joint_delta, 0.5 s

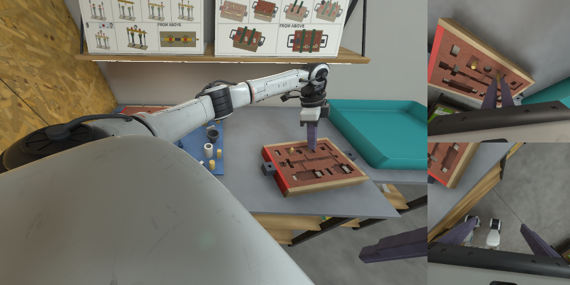R joints 104 41 -84 122 -73 97 -98, 346 -138 167, 0 0 -100, 0 -100 0, 128. L joints 77 22 -62 51 -96 84 132, 647 132 73, 12 -39 -91, 96 29 0, 11. Torso joints 297. Base. Head 52 46. Camera 119 64 468, 43 55 -71, 79 -61 0

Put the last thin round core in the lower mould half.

L491498497496498491495489 B500500500
